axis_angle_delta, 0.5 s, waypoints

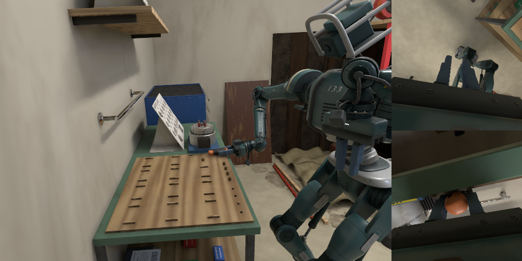R 413 -360 28, 99 -10 -10, 10 99 1, 34. L 298 361 266, -1 0 -100, 30 -95 -1, 21. Base. Camera 703 823 536, -13 -94 -30, -99 16 -5

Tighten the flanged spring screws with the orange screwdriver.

right position: 0.0 0.0 0.0; rotation: 0.93 -0.36 -0.03 0.8; gripper: 5.5
left position: 0.1 0.0 0.0
base: 0.0 0.0 0.0
